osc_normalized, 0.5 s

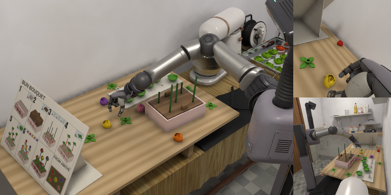R 619 -261 220, 14 22 -97, 86 -52 1, 22, tips 13 15 104, 13 62 105, 5 37 62, -8 34 56. Base. Camera 408 902 1167, 6 -80 -59, -100 -9 2

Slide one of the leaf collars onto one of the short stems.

[0.457, 0.315, -0.251, 0.131, -0.049, 0.064, 0.45, 0.000, 0.000, 0.000, 0.000, 0.000, 0.000, 0.000, 0.000, 0.000, 0.000, 0.000, 0.000, 0.000, 0.000, 0.000]
